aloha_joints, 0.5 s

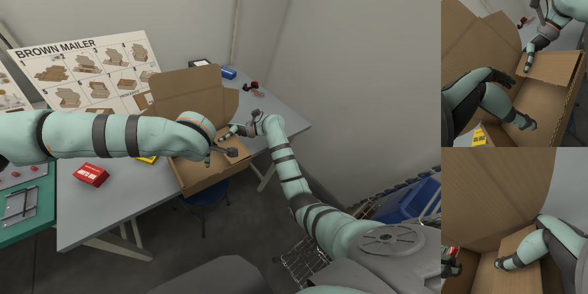R joints 31 24 13 89 109 -96 71, 547 -200 857, -19 96 -19, 91 10 -41, 59, tips 15 5 105, 17 77 106, 4 78 105. L joints 103 23 -81 104 79 -89 119, 453 -132 910, -2 -10 -99, -94 33 -2, 76, tips 13 5 104, 18 -83 105, 3 -83 105. Torso joints 184. Base. Head -22 40. Camera 176 -33 1296, 57 -29 -77, -37 -93 8
[1.806, 0.404, -1.411, 1.812, 1.372, -1.545, 2.069, 0.94, 0.013, 0.005, 0.104, 0.018, -0.083, 0.105, 0.003, -0.083, 0.105, 0.534, 0.417, 0.227, 1.548, 1.902, -1.679, 1.234, 0.74, 0.015, 0.005, 0.105, 0.017, 0.077, 0.106, 0.004, 0.078, 0.105, 0.184, 0.000, 0.000, 0.000, -0.384, 0.697]

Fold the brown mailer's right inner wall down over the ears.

[1.798, 0.328, -1.386, 1.708, 1.315, -1.391, 1.632, 0.90, 0.013, 0.003, 0.104, 0.018, -0.082, 0.105, 0.003, -0.082, 0.105, 0.530, 0.411, 0.230, 1.547, 1.902, -1.675, 1.225, 0.66, 0.013, 0.009, 0.105, 0.017, 0.075, 0.105, 0.004, 0.076, 0.105, 0.183, 0.000, 0.000, 0.000, -0.385, 0.697]
